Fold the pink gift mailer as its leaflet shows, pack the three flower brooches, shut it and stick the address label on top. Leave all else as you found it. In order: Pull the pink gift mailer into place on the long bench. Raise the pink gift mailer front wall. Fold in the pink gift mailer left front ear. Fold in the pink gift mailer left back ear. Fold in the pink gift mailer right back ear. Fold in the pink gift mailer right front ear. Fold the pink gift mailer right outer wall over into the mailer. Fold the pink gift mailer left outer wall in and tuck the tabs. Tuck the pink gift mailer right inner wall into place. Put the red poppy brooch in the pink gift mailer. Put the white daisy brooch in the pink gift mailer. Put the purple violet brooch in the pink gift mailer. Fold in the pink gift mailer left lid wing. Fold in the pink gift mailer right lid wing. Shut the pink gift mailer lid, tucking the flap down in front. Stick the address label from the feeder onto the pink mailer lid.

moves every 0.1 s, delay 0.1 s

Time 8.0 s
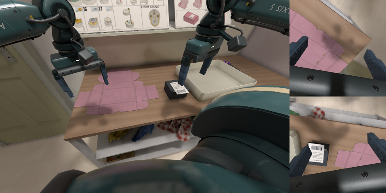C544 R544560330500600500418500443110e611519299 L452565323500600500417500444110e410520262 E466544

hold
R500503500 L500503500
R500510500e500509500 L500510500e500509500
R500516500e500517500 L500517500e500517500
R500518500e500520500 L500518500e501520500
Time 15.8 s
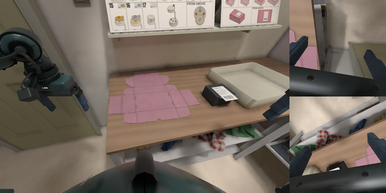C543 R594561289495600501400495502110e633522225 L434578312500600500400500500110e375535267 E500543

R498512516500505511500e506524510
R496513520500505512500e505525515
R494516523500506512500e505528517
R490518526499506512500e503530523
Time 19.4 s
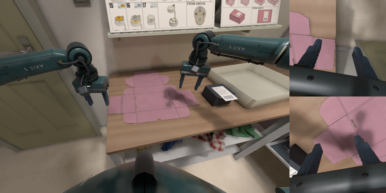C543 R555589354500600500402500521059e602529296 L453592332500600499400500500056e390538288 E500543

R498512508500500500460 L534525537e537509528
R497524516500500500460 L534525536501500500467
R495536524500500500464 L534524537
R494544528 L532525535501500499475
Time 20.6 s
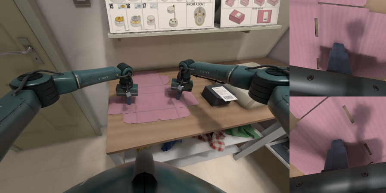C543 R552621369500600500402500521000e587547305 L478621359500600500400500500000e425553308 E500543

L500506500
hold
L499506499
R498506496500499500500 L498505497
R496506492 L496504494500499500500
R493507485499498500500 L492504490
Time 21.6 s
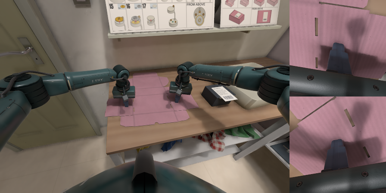C543 R548621361500600502401500517000e591545303 L474621354500600501400500497000e419552306 E500543

R485507464498495500500 L482504478499497500500
R485507465498496500500 L483504478
R486507467498496500500 L484505480498498501500
R488507472498497500500 L487504483498498501500
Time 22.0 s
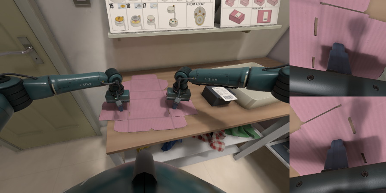C543 R542621348500600502401500511000e596542301 L468621346501600501400501494000e409551302 E500543

R490507476498497500500 L489504486499498500500
R493507481 L491504489499498500500
R495507485498498500500 L493504491
R497507490
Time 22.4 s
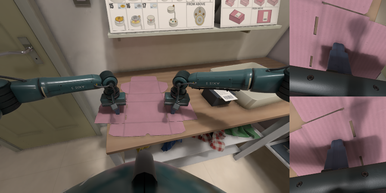C543 R539621341500600502400500507000e598541300 L464621341501600501400501491000e404551299 E500543

hold
hold
hold
R499494496 L499492498499499501500
R495483498499499503500 L501481495499496501500
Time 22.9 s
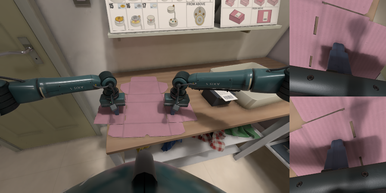C543 R538621340500600502400500506000e598541300 L464621340501600500400501491000e403551299 E500543

R479481507500498511500 L510481487500485500500e498487500
R462489513500497520500 L519490476500474500500e502492502
R450497517500496526500 L525496469500465500500
R448499518500495527500 L529498465500459500500
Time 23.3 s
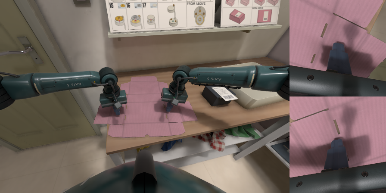C543 R529615341484599500401484504000e598542300 L468614334500600500405500470000e403547299 E500543

R453502517501496525500 L530500462500456500500
R462505514501497521500 L531500462500456499500
R477511508500498513500 L530500462500456499500
R489516503500499506500 L529500464499457499500
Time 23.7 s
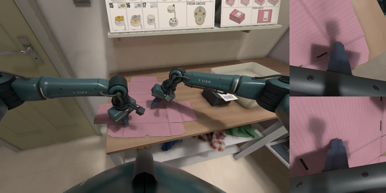C543 R510615348450587499413450498000e593553301 L481614318500600501441500420000e408549302 E500543

R497518501 L527500468499462500500
R500516500e498505500 L522502473499468500500
R500515500 L514509482500478500500
L507517491500488499500e508509501
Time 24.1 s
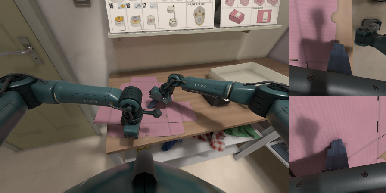C543 R506620350445583499417445497000e591557302 L492614304500600500493500400000e417552306 E500543

L503520497e505507500
L501518500499499500500e501509499
L500511502e500507499
Le500501500
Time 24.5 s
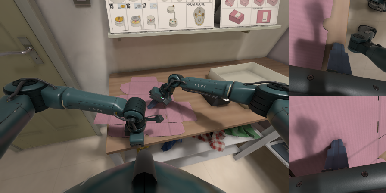C543 R507620350445583498417445497000e591557302 L494621302500600500504500400000e420557306 E500543

hold
hold
L498502507
L497501513
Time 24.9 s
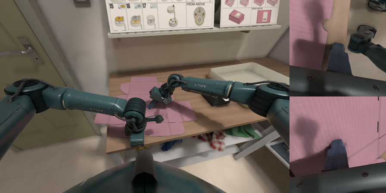C543 R507620350445583498417445497000e592557302 L494621302500600500504500400000e420556306 E500543

L497501516
L498501514502500500500
L499498509508500500500
L500494508515500500500
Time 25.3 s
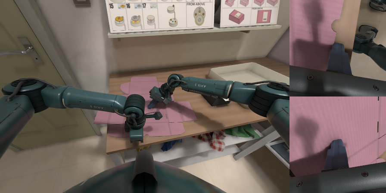C543 R507620350445583499417445497000e592557302 L493621305500600500504500400000e419556306 E500543

L501487508518500500500
L501481510516500500500
L501477515
R500514496 L501474522501500499500
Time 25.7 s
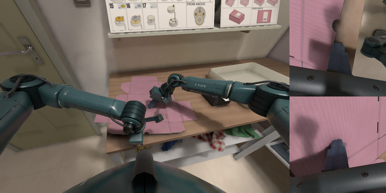C543 R507620351445583500417445497000e592557302 L493617307499598521503521402000e421552307 E500543

L500476530496500499500
L499483536492500499500
L496493540491500499500
L493502540491500500500
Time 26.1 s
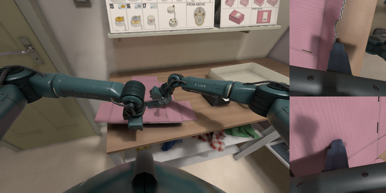C542 R507620351445583500417445496000e592557302 L493606316499599515503515401000e419547307 E500543

L489507534490500500500
L487510529490499500500
L487511523491499500500
L490510517493500500500
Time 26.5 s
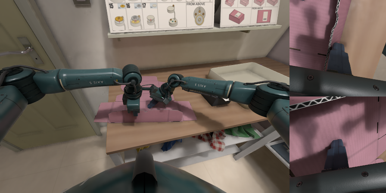C543 R507620351444583500417444497000e592557302 L489608330500600500503500400000e418548307 E500543

L493507510
L496504505
hold
hold
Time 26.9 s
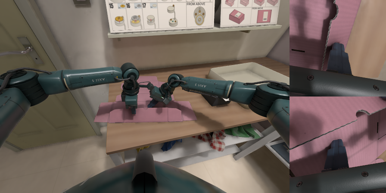C543 R507620351444583500417444497000e592557302 L487610334501600493503493400000e419550307 E500543

L494500497501508501500
L490497491502519500500
L486495484503529500500
L483494480503537499500
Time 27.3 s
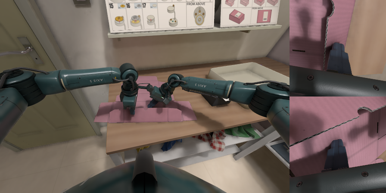C543 R507620351444583500417444497000e592557302 L486609332500600495490495401000e417549306 E500543

L481495476503545499500
L481497474503550499500
L481500473501552500500
L481503475500552500500e479495487
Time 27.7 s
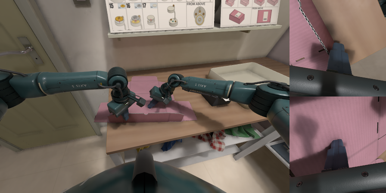C543 R507620351444583500417444497000e592557302 L478607322500600500432500426000e406547301 E500543

L478508482500546498500
L474510492501537495500
L474507510501525494500
L479501527500514495500
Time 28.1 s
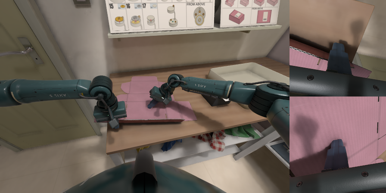C543 R507620351444583500417444497000e592557302 L468610314504600501401504485000e394548293 E500543

L489497538500506496500
L500496541500501496500
L514497538500500496500
L527499531500500495500
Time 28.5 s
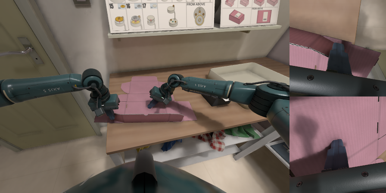C543 R507620351445583500417445497000e592557302 L463609328512599500401512498000e392548291 E500543

L537502518501500494500
L540505505501500494500
L537508491500500495500
L531511483500499496500e510504506
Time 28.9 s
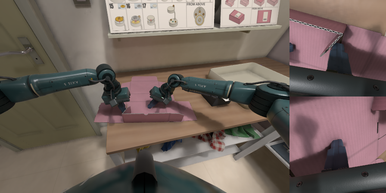C543 R507620351445583500417445497000e592557302 L477610336519598500402519499000e402550298 E500543

L522511480500499497500e506505503
L513508484500500498500e503505501
L500498498500500500500
L489486512500500503500
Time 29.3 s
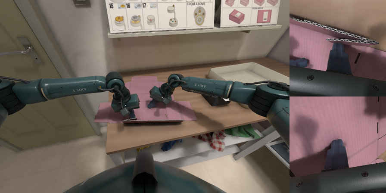C543 R507620351444583500417444497000e592557302 L488613328524597500403524498000e405553300 E500543

L479477517500500506500
L474475515499500509500
L471477511499500511500
L469482509500500512500
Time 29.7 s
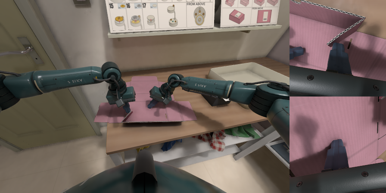C543 R507620351444583500417445497000e592557302 L480605333516599500401516498000e404547300 E500543

L463493514500500510500
L460505523500500507500
L467514533499500504500
L477518540
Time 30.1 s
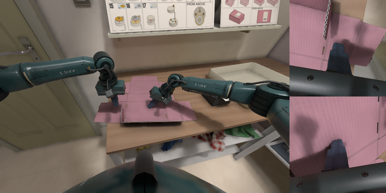C543 R507620351444583500417445497000e592557302 L464601340502600501400502498000e401543298 E500543

L483519544
L485520545
L486521544
L488521540
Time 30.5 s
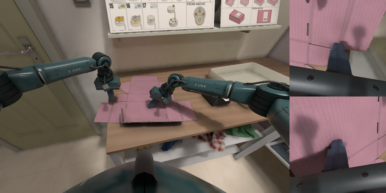C543 R507620351444583500417445497000e592557302 L456608358500600499400500498000e407547302 E500543

L492521527
L497522514
L499522506
L501518503
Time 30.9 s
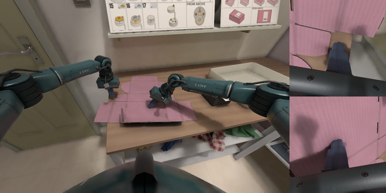C543 R507620351444583500417444497000e592557302 L452617369500600499400500498000e415551305 E500543

L501511501
hold
hold
L504503500
L508502499500499500500
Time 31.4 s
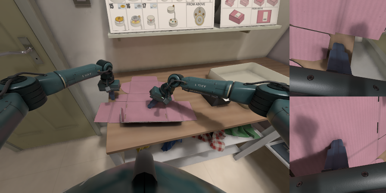C543 R507620351444583500417444497000e592557302 L452621370500600500400500498000e416553305 E500543

L512502499
L512501500500500498500
L508498500501500492500
L508494500501500484500
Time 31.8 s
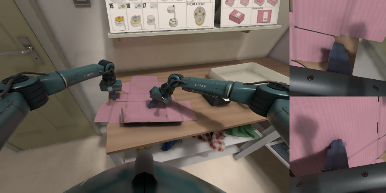C543 R507620351445583500417445497000e592557302 L454621369500600500400500497000e417553306 E500543

L510488500500500481500
L512483500500501483500
L519478501500501491500
L526476501500501500500
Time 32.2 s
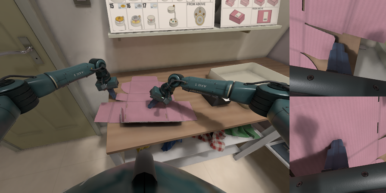C543 R507620351445583500417445497000e592557302 L455616369522598501402522496000e410554302 E500543

L535481501500501506500
L540492501499501509500
L542505501499501505500
L538507502500500498500
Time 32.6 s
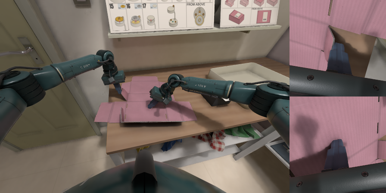C543 R507620351445583500417445497000e592557302 L467608370515599500401515497000e419550307 E500543

L532516501501500495500
L526522501500500495500
L517523501500500496500
R500512496 L510520502
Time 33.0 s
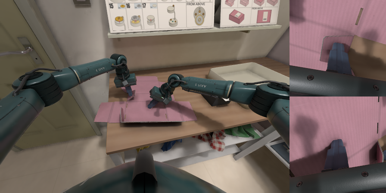C543 R507620351445583500417445497000e592557302 L481614370519598500402519497000e428553309 E500543

R505502496 L505515501
R511492498499499498500 L502511501
R525488505499499493500
R536486515500500488500
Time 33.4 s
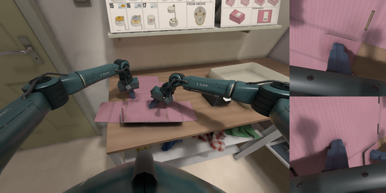C543 R509618350446584499416446497000e593556301 L484619370521598501402521497000e430556309 E500543

R544493521500500484500
R549499524500500481500
R551501526500500480500
R551501526500500480500
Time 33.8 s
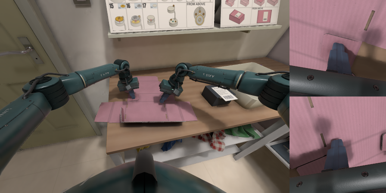C543 R527615358466594499406466496000e594549302 L484619370520598501402520497000e430556309 E500543

R549500525501501481500
R544501523501501482500
R531509516500500487500
R517517510500500493500
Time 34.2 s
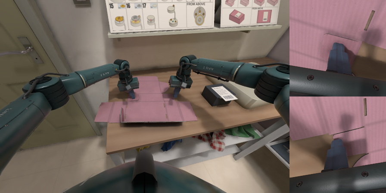C543 R548615368493600500400493497000e589545305 L484619370520598501402520497000e430556309 E500543

R508521505500500497500
R502519502
R500512501
hold
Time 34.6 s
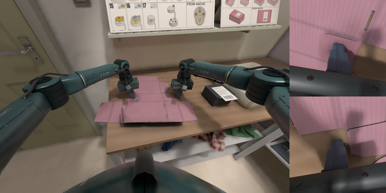C543 R553621371500600500400500497000e586548306 L484619370520598501402520497000e430556309 E500543

L500508500
hold
R499506500
R495504499500501500500
R491502498500502500500e498496501
R487502498
